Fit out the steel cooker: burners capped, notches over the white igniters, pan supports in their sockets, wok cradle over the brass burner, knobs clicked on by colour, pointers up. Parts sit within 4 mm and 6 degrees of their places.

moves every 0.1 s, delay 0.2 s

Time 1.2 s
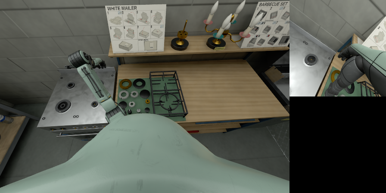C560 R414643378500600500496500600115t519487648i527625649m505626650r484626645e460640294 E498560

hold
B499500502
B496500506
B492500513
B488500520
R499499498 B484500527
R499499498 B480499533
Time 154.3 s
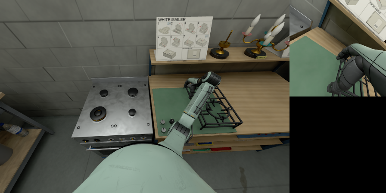C550 R591651384500600500500500600093t519500649i531612650m508612650r487549580e548635296 E499550

R552501486500499500500
R551502486500499500500
R549502486500498499500
R546503488500498499500
R540505489
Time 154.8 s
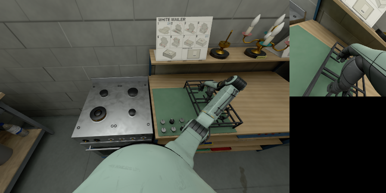C550 R619653377500600500496500600093t519500649i531612650m508612650r487549580e564623294 E499550

R533507491
R524511494
R515513496
R507509498
hold
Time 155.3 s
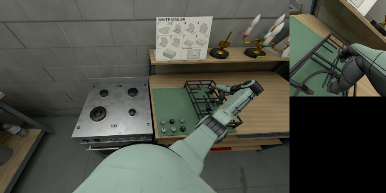C550 R636658372500600500495500600093t519500649i531612650m508612650r487549580e574612292 E499550

hold
R499500500
hold
hold
R501507501500499500500
R501513502
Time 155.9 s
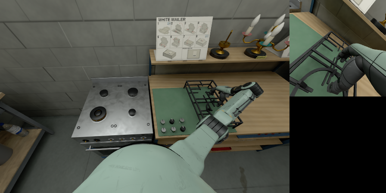C550 R636658372500600500495500600093t519500649i531612650m508612650r487549580e574612292 E499550

R500516501
R500515501
R500512500
R500509500
hold
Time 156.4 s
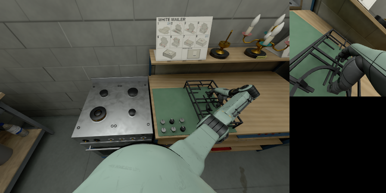C550 R637665373500600500494500600093t519500649i531612650m508612650r487549580e574611292 E499550

hold
hold
Rt500503500i499499500m501498500
R501501500t500506500i499496500m500495500
Rt500509500i499492500m500491500
Rt500501500i499489500m500489500
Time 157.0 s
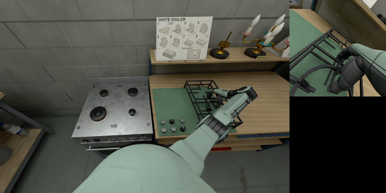C550 R637667373500600500494500600091t519501649i532612650m508611650r487549580e574612292 E499550

Ri499488500m500489500
Ri499494500m500501500
Rt501520500i499495500m500494499r500500498
Rt502539497i498488499m500487497r500500496
R500498499t503551492i498480498m500478495
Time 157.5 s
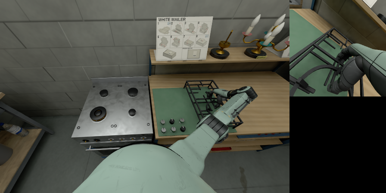C550 R637667373500600500494500600082t519503648i532604650m508604650r487549579e574611292 E499550

R500493500t503548493i498478499r500500497
R501486501t503548492i497476498m500475495r500500497
R500480501r500500497
R500475500t503548491r500500497
R499477500i498476498m500476495r500501497
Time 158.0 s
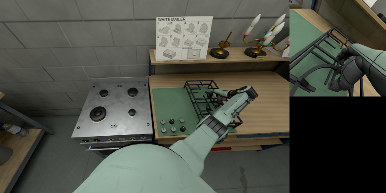C550 R636666372500600499494501600080t519506649i531605650m508604650r487549574e573612291 E499550

R499478499
Rt503548491r500501497
hold
R498493499
R494491499r500501498
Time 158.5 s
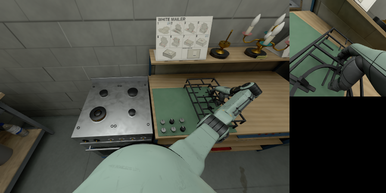C550 R637660372500600499495501600080t520507649i532605650m508605650r487550569e574611292 E499550

R488490499502500500500
R481491499
R475492499
R469491499
R464490499
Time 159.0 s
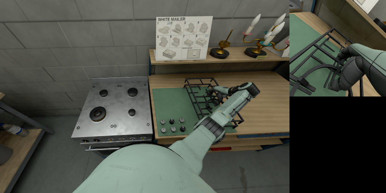C550 R631660372500600499495501600080t520507649i532605650m508605650r487551567e568619291 E499550

R458490499
R454490499
R452490500
R451490500
R450490500
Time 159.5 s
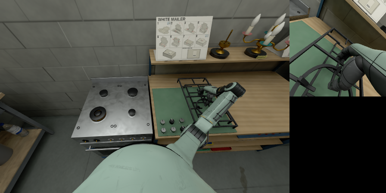C550 R609660372501600499495501600080t520507649i532605650m508605650r487551567e554635289 E499550

R450491499
R451491499
R451491499
R450491500
R450491500
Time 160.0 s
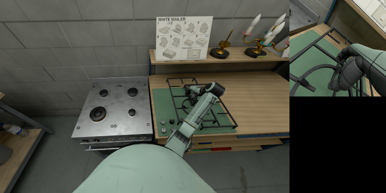C550 R580659373501600499495501600079t520507649i532605650m508605650r487551567e539646286 E499550

R450491500
R451491499
R451492499
R451492499
R451492499
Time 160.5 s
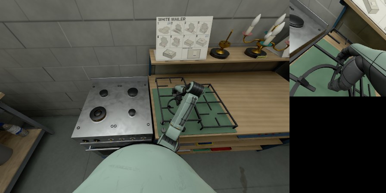C550 R556659373501600499495501600079t520507649i532605650m508605650r487551567e526653284 E499550

R451492499
R451492499
R451492499
R451492499
R451492499
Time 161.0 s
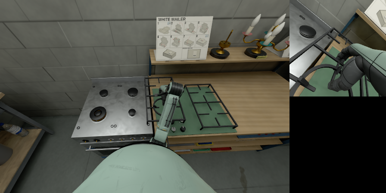C550 R529659373501600499495501600079t520507649i532605650m508605650r487551567e513657281 E499550

R451493499
R451493499
R451493499
R452493499
R452493499501499501500
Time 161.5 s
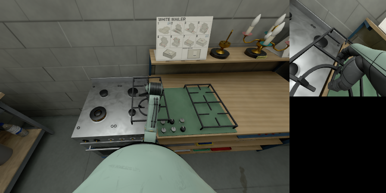C550 R502659373501600499495501600079t520507649i532605650m508605650r487551567e502659280 E499550

R452492499
R451493499501500501500
R451493499
R452493499
R452493499
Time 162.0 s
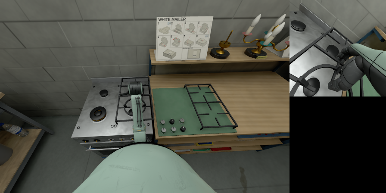C550 R475659373500600498494502600079t520507649i532605650m508605650r487551567e491658281 E499550

R452494499
R452494499502500502500
R452494499
R452494499
R452493499
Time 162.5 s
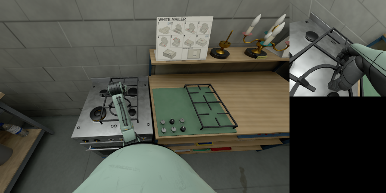C550 R448660373499600499495501600079t520507649i532605650m508605650r487551567e480655282 E499550

R452493499501499501500
R453494499
R454495499501500501500
R458497499
R464500499
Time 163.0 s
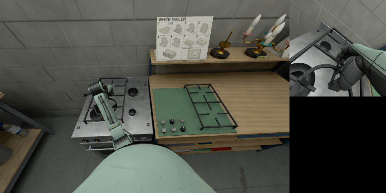C550 R419661373499600498494502600079t519507649i532605650m508605650r487551567e468650285 E499550

R471506499
R477511499
R486513499
R495510499
R501502499
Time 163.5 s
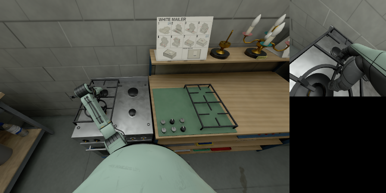C550 R404668373499600498494502600079t520507649i532605650m508605650r487551567e461647285 E499550

hold
R502491499
hold
R501493498
hold
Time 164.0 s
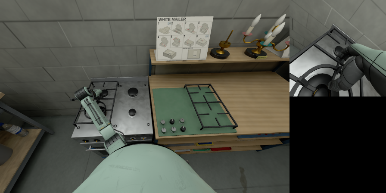C550 R403672373498600498494502600079t520507649i532605650m508605650r487551567e462648284 E499550

R501494498
R501497497502500500500
R501501497
R501502498502500500500
R501500499
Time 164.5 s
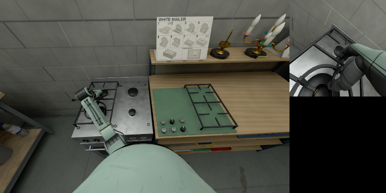C550 R403673373499600498494501600079t520507649i532605650m508605650r487551567e462649283 E499550

R501499499
R501504498501500500500t501525498i499488500m500487498
Rt501500500i500499500m500499500
Rt501500500i500501500m500501500
R501500499t500499500
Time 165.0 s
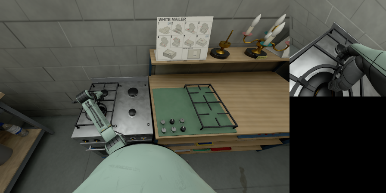C550 R403677374499600500494500600080t520506649i532606650m508605650r487551567e463650282 E499550

Ri500501500m500501500
Rt499500500
Rt500496500i499505500m500505500r500500501
Rt500493500i499508500m500507500r500498506
Rt500496500i498508500m500507499
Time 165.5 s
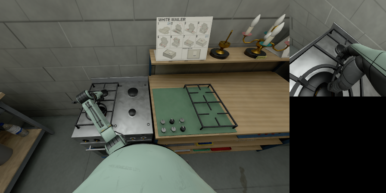C550 R403677374499600500494500600090t519502649i532610650m508610650r487551568e462650283 E499550

Ri498506499r500499507
R501496500t500502500m501502499r500499507
R501487500i498502499
R501478500m501500500r500500503
R501473500i498500500m500499500
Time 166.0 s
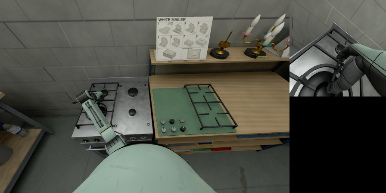C550 R403673373499600500494500600098t520500649i530617649m508616649r487548579e462650283 E499550

R500473500i500497501m500497501r500500501
R499476500i501496501
R499483500i501496500m500498500
R500492500
hold
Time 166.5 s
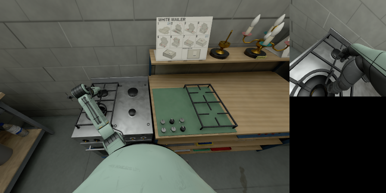C550 R403662373499600500494500600094t520500649i530613650m508613650r487548580e459646286 E499550

hold
R500500500
R508500500
R523499500
R539499500
R549499500
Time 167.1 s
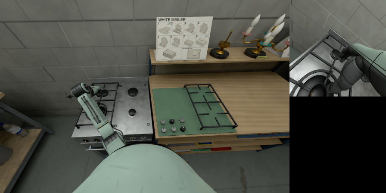C550 R406662373499600500494500600094t520500649i530612650m508612650r487548580e462648286 E499550

R552500499
R553500499
R553500500
R553500500
R554500500
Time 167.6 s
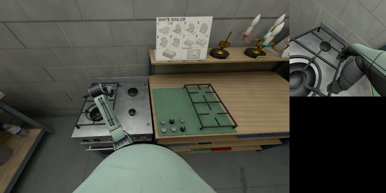C550 R432661373498600500494500600094t520500649i530612650m508612650r487548580e476655282 E499550

R554500500
R554500499
R553499500
R553500500
R553500500
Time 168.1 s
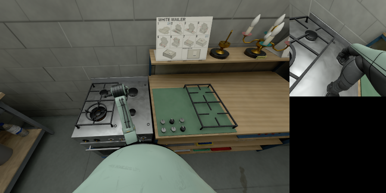C550 R465661373498600500494500600094t520500649i530612650m508612650r487548580e489659279 E499550

R554500499
R554500499
R553500500
R553500500
R553500500
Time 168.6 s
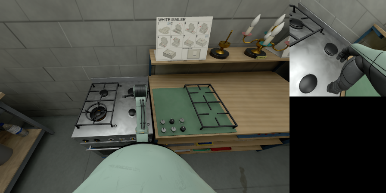C550 R495661373498600500494500600094t520500649i530612650m508612650r487548580e501660278 E499550

R554501500
R554501499
R553500499
R553500500
R553501500500501499500
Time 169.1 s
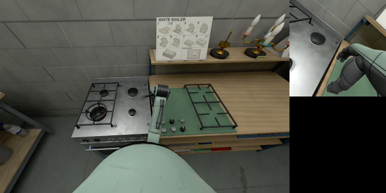C550 R521662373498600500494500600094t520500649i530612650m508612650r487548580e512659279 E499550

R553501499
R553501499
R553501500
R554501500
R554501500
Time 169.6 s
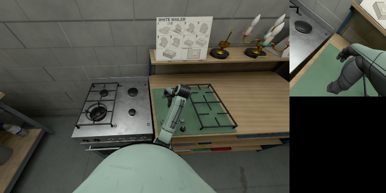C550 R551662373499600500495500600094t520500649i530612650m508612650r487548580e525654283 E499550

R553502499
R553502499
R553501499
R553501500
R553502500
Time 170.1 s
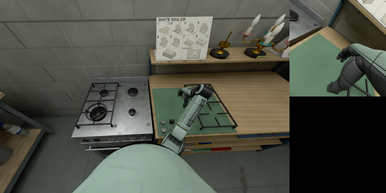C550 R580663373499600500495500600094t520500649i530612650m508612650r487548580e541646286 E499550

R553502500
R552502499
R550502499
R547502500
R543502500
